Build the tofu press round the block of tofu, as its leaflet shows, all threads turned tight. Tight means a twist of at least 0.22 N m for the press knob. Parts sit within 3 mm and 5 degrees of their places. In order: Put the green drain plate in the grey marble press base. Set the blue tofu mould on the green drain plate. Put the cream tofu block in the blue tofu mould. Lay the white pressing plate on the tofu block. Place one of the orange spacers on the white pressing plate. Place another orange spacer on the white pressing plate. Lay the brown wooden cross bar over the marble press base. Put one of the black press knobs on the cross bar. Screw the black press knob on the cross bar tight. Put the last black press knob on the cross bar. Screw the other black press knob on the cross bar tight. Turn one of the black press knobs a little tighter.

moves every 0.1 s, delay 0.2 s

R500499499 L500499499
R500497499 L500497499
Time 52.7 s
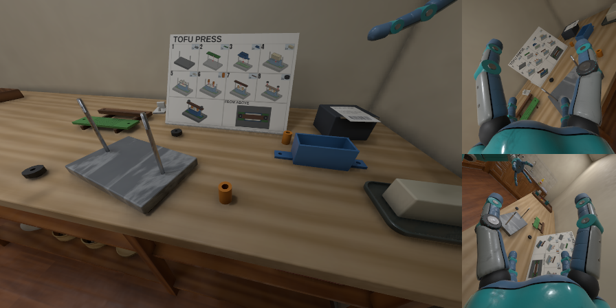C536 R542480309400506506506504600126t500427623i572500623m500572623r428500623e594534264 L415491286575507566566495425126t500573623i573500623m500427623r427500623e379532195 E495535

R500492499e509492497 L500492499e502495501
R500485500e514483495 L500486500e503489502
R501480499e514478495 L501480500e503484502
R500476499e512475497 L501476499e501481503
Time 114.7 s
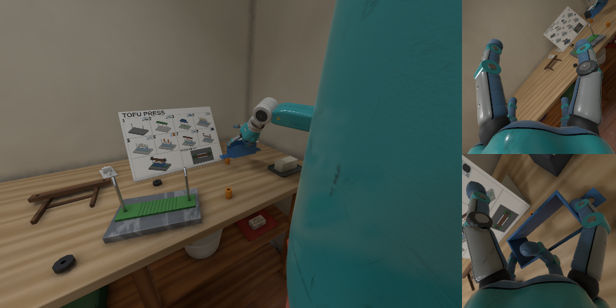C524 R505557406468575558535567434059t500410613i564500622m500483579r436500622e581522335 L402494190489507599599495512126t500573623i573500623m500427623r427500623e455539111 E440523

R466483463499504500500
R465484463499504500500
R465484463500504500500
R464485463500503500500e467499514
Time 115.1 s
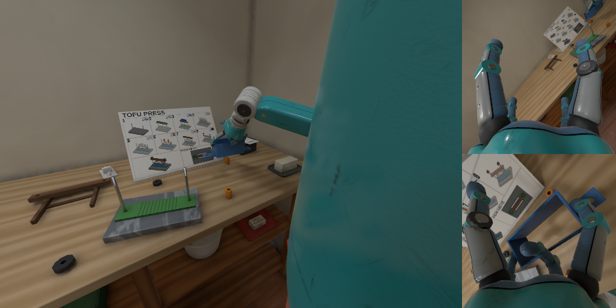C524 R490550390471575560531566432059t500410613i564500622m500483579r436500622e571527337 L402494190489507599599495512126t500573623i573500623m500427623r427500623e455539111 E440523

R464485463499503500500e467486521
R465486463499504500500e464481523
R465487462500504500500e459482520
R465488462500504500500e454483516
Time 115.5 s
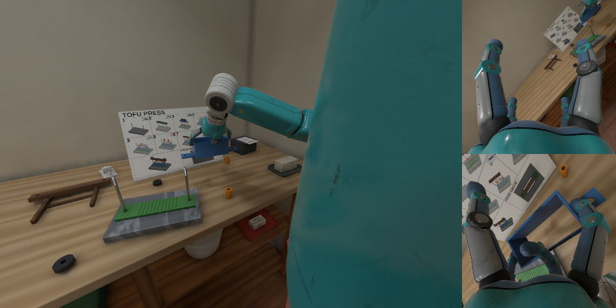C524 R475544374475575561528566430059t500410613i564500622m500483579r436500622e555523344 L402494190489507599599495512126t500573623i573500623m500427623r427500623e455539111 E440523

R464488462499503500500e450483511
R464489462499503500500e448483507
R465491463499503501500e448482503
R466493463499503501500e450482499
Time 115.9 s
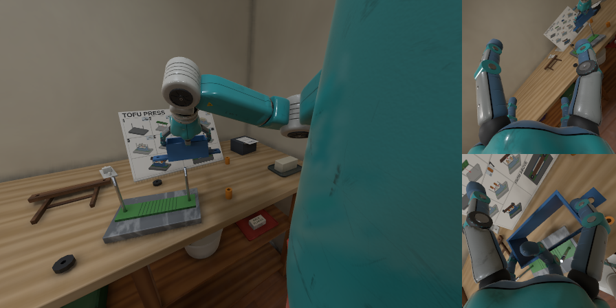C524 R458539355479575563523566429059t500410613i564500622m500483579r436500622e533516349 L402494190489507599599495512126t500573623i573500623m500427623r427500623e456539111 E440523

R469496466500502500500e453481495
R477501475500501500500e466485495
R486505484e479491496
R494504492e491496498
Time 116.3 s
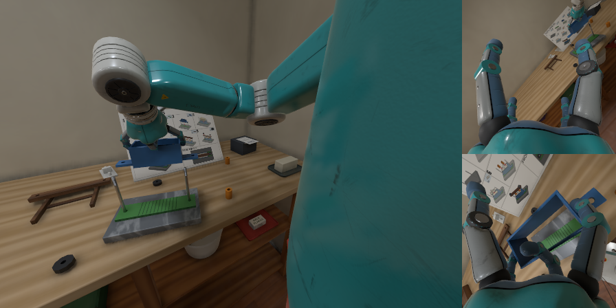C524 R446538342481575563521566428059t500410613i564500622m500483579r436500622e514508348 L402494190489507599599495512126t500573623i573500623m500427623r427500623e456539111 E440523

hold
hold
hold
hold
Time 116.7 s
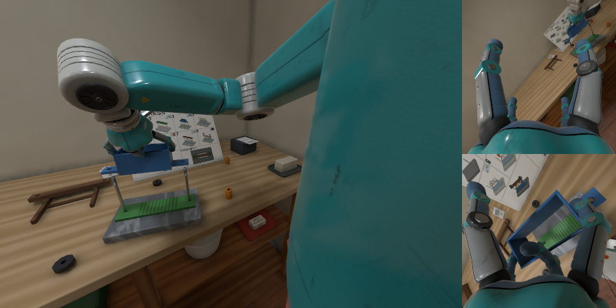C524 R443539339481575563520566427059t500410613i564500622m500483579r436500622e512507347 L402494190489507599599495512126t500573623i573500623m500427623r427500623e455539111 E440523

hold
hold
R501502499500501500500
R502506499499501499500e500497501
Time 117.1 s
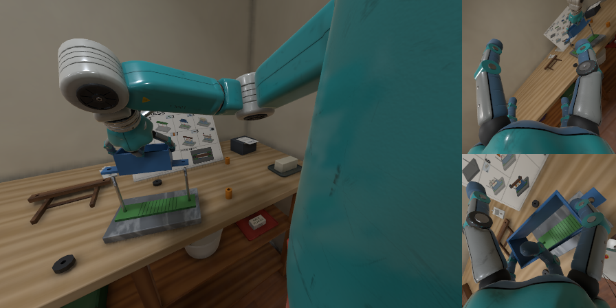C524 R443539339481575563521566427059t500410613i564500622m500483579r436500622e512507347 L402494190489507599599495512126t500573623i573500623m500427623r427500623e455539111 E440523

R502508499e501495503
R501506500e500495502
R501506500e500497502
R500505500e500497502
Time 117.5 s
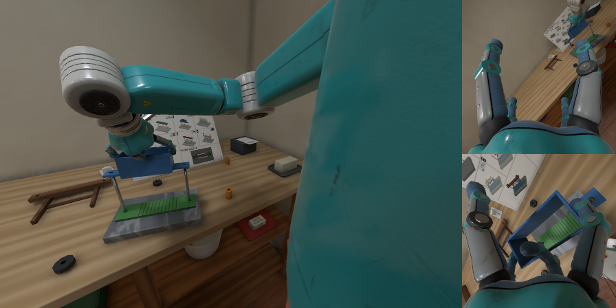C524 R443543338482576562521565427059t500410613i564500622m500483579r436500622e512506348 L402494190489507599599495512126t500573623i573500623m500427623r427500623e456539111 E440523

R500504500e500498501
hold
hold
R501498499
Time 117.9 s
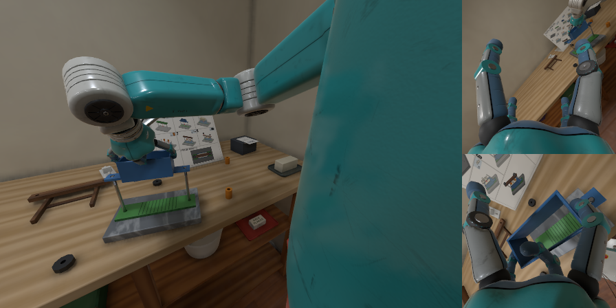C524 R443545339482576562520565427059t500410613i564500622m500483579r436500622e512505348 L402494190489507599599495512126t500573623i573500623m500427623r427500623e455538111 E440523

R501499499
R501502499
R501507499e500498501
R501512500e499494502
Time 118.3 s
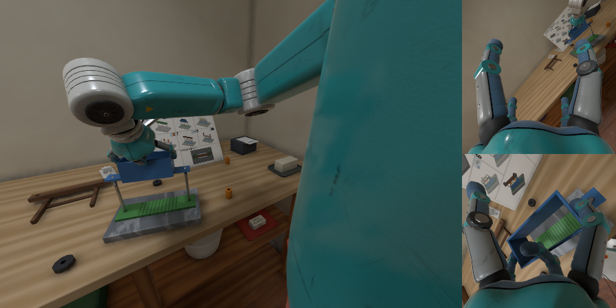C524 R443545339482576562520565427059t500410613i564500622m500483579r436500622e512505348 L402494190489507599599495512126t500573623i573500623m500427623r427500623e455539111 E440523

R500514500e499494502
R500509500e499497501
hold
hold
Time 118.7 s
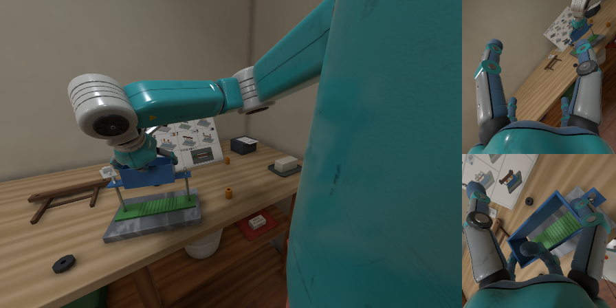C524 R444551339482576562521565427059t500410613i564500622m500483579r436500622e511503349 L402494190489507599599495512126t500573623i573500623m500427623r427500623e455539111 E440523

hold
R501515499e498499499
R500531499e495498498
R500536500e494503496
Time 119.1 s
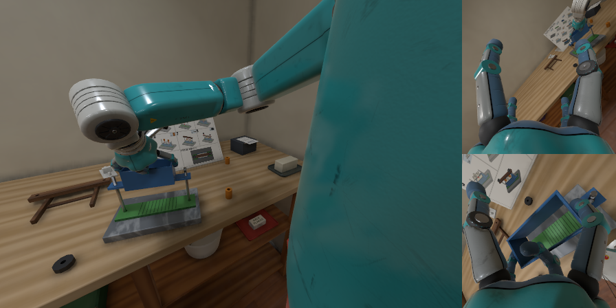C524 R444554339482576562520565426059t500410613i564500622m500483579r436500622e510503349 L402494190489507599599495512126t500573623i573500623m500427623r427500623e455539111 E440523

R500536500e497510495
R501529500e498512494
R501518500
R501508499
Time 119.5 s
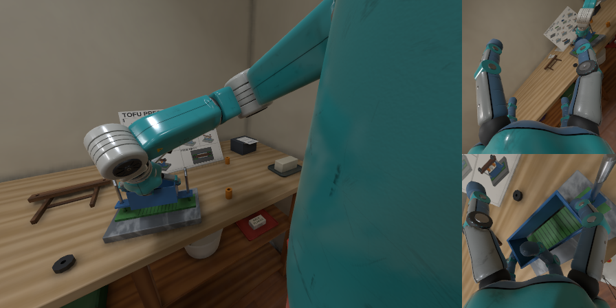C524 R444569339482576562520565427059t500410613i564500622m500483579r436500622e509506346 L402494190489507599599495512126t500573623i573500623m500427623r427500623e455539111 E440523

hold
hold
hold
hold
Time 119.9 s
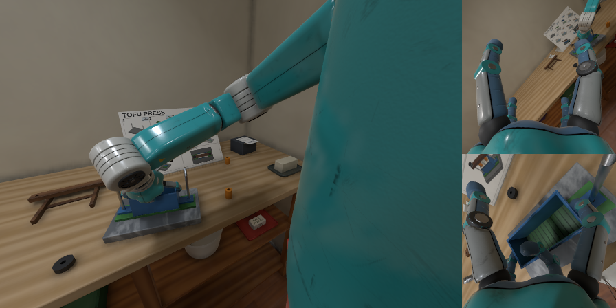C524 R444572339482576562521564426059t500410613i564500622m500483579r436500622e509507346 L402494190489507599599495512126t500573623i573500623m500427623r427500623e455539111 E440523

Ri503500501r498500502
Ri499500503r503500503
Ri496500504r505500504
R500499500i497500503r504500503
Ri501500502r501500502
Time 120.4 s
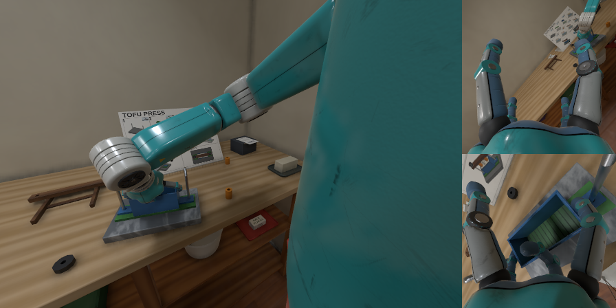C524 R444572339482576562521564426059t500410613i566500623m500483579r435500624e509507346 L402494190489507599599495512126t500573623i573500623m500427623r427500623e455539111 E440523

Ri506500499r495500500
Ri512500495r489500496
Ri512500494r488500495
Ri504500498r495500498
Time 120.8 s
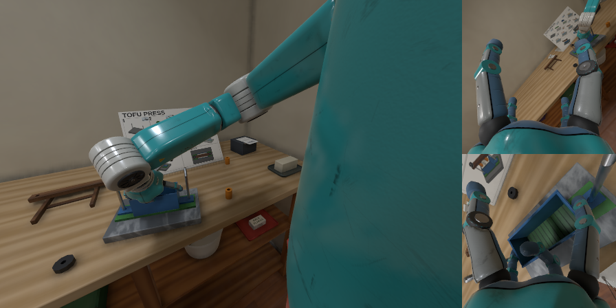C524 R444572339482576562520565426059t500410613i571500624m500483579r432500625e509507346 L402494190489507599599495512126t500573623i573500623m500427623r427500623e455539111 E440523

Ri498500501r501500500
Ri496500502
Rt500501501
R501496499t500502501i498500501
R501484499
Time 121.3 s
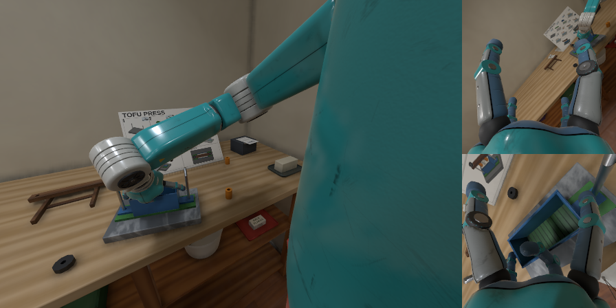C524 R444572339482576562520565426059t500410613i575500622m500483579r427500623e509507346 L402494190489507599599495512126t500573623i573500623m500427623r427500623e455539111 E440523

R500470500
R500459500e496470510
R502454501e498466511
R512460506500499500500e511472513
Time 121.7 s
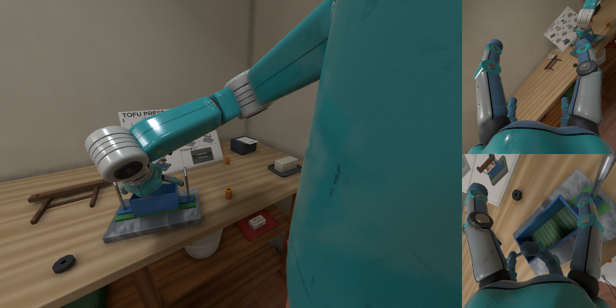C524 R444564339482576562520564426057t500412615i574500623m500483579r427500623e508500349 L402494190489507599599495512126t500573623i573500623m500427623r427500623e455539111 E440523

R524471513e525478516
R537485521501498500500e539483518
R544496525501498500500e548486517
R546503527501497500500e551486513
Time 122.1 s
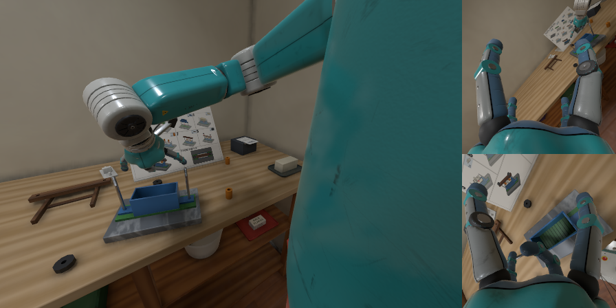C524 R450548343481576562521565427057t500412614i574500623m500483579r427500623e518490355 L402494190489507599599495512126t500573623i573500623m500427623r427500623e456539111 E440523

R546505527501497500500e554484510
R547506527501497501500
R547506527501497501500
R546507527501497500500
